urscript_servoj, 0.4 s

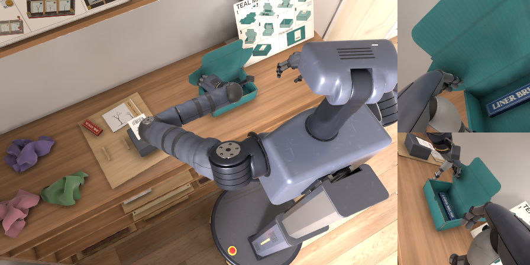R joints 27 80 -39 137 72 -41 4, 398 -199 191, 11 14 -98, 64 75 18, 55, tips 15 11 124, 23 81 125, 6 81 126, -10 40 67, -21 39 59. L joints 60 32 -87 120 14 -97 95, 498 86 116, 18 3 -98, -96 -20 -19, 96, tips 15 11 123, 21 -106 124, 4 -105 125, -12 -104 121, -28 -103 103. Torso joints 773. Base. Camera -151 394 1171, 41 -15 -90, -37 -93 -1
servoj([0.4690, 1.3925, -0.6823, 2.3835, 1.2631, -0.7223, 0.0736]) # right
rq_move(109) # right
set_thumb([0.015, 0.011, 0.124]) # right
set_index([0.023, 0.081, 0.125]) # right
set_middle([0.006, 0.081, 0.126]) # right
set_ring([-0.010, 0.040, 0.067]) # right
set_little([-0.021, 0.039, 0.059]) # right
servoj([1.0485, 0.5578, -1.5114, 2.0893, 0.2479, -1.6862, 1.6571]) # left
rq_move(0) # left
set_thumb([0.015, 0.011, 0.123]) # left
set_index([0.021, -0.106, 0.124]) # left
set_middle([0.004, -0.105, 0.125]) # left
set_ring([-0.012, -0.104, 0.121]) # left
set_little([-0.028, -0.103, 0.103]) # left
set_torso([0.773])
set_base([0.000, 0.000, 0.0000])

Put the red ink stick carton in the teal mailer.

servoj([0.4690, 1.3937, -0.6822, 2.3828, 1.2642, -0.7215, 0.0721]) # right
set_thumb([0.015, 0.012, 0.124]) # right
set_ring([-0.010, 0.040, 0.066]) # right
set_little([-0.022, 0.039, 0.059]) # right
servoj([1.0292, 0.8449, -1.4714, 2.2219, 0.3007, -1.5961, 1.6579]) # left
set_thumb([0.015, 0.012, 0.123]) # left
set_index([0.021, -0.107, 0.124]) # left
set_middle([0.004, -0.106, 0.125]) # left
set_ring([-0.012, -0.107, 0.121]) # left
set_little([-0.028, -0.105, 0.102]) # left
set_base([0.000, 0.000, -0.0002])
